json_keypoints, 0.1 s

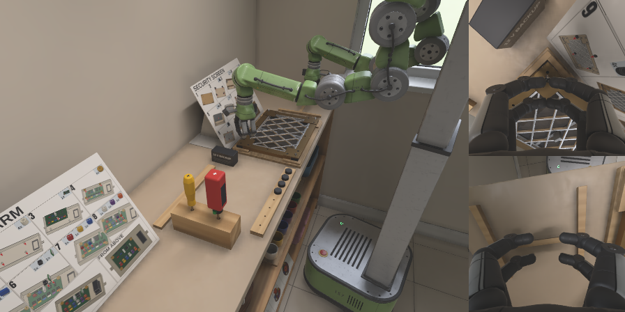R 459 -195 70, 0 0 -100, -10 100 0, 36, tips 18 -26 131, 18 26 131, -18 26 131, -18 -26 131. L 500 316 64, 0 0 -100, 84 -54 0, 3, tips 18 10 131, 18 -9 130, -18 -6 130, -18 6 130. Base. Camera -119 1158 676, 52 -64 -56, -79 -61 -3
{"right": {"points": [459.3, -194.9, 189.7, 462.1, -222.8, 69.8, 456.6, -167.4, 69.7], "thumb": [18.4, -25.9, 131.0], "index": [18.4, 25.7, 130.6], "middle": [-18.4, 26.1, 130.6], "ring": [-18.4, -25.7, 130.7]}, "left": {"points": [500.3, 315.8, 183.8, 510.0, 309.3, 63.8, 490.6, 321.8, 63.8], "thumb": [18.4, 10.1, 130.6], "index": [18.4, -9.1, 130.2], "middle": [-18.4, -6.2, 129.6], "ring": [-18.4, 6.1, 129.6]}, "base": [0.0, 0.0, 0.000]}

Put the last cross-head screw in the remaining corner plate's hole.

{"right": {"points": [459.2, -194.7, 189.8, 462.0, -222.8, 69.8, 456.5, -167.3, 69.7], "thumb": [18.4, -26.2, 131.8], "index": [18.4, 25.8, 130.5], "middle": [-18.4, 26.5, 130.5], "ring": [-18.4, -25.8, 130.6]}, "left": {"points": [501.3, 316.0, 177.0, 509.8, 310.4, 57.0, 493.0, 321.2, 57.0], "thumb": [18.4, 7.3, 129.1], "index": [18.4, -4.1, 127.5], "middle": [-18.4, -2.4, 127.7], "ring": [-18.4, 2.3, 127.7]}}
